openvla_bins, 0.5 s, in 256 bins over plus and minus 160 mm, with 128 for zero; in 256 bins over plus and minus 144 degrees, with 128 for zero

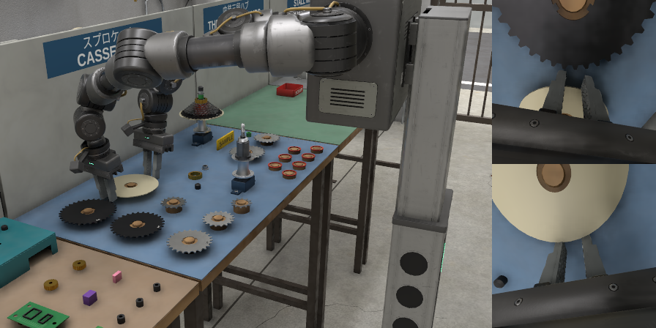R -265 27 1574, -9 96 25, -82 -22 53, 22. L -356 80 1446, 9 86 49, -83 -21 52, 22. Base. Camera 648, 0 -93 -38

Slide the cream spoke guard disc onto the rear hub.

147 78 123 128 128 128 50 148 79 122 128 127 127 51 128 128 128
